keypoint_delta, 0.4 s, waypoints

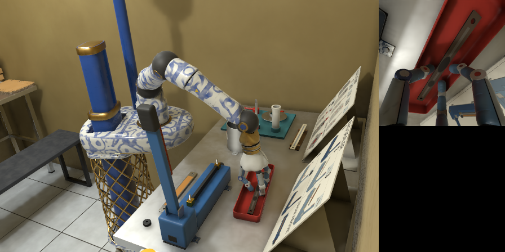R 169 711 897, 13 99 -6, 92 -15 -37, 35, tips 0 -26 147, 22 13 147, -22 13 147. Base. Camera 1533, -4 45 89, 100 10 0

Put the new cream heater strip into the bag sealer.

R515453515502501497510496494t500498500i501500500m499500500 B500500500
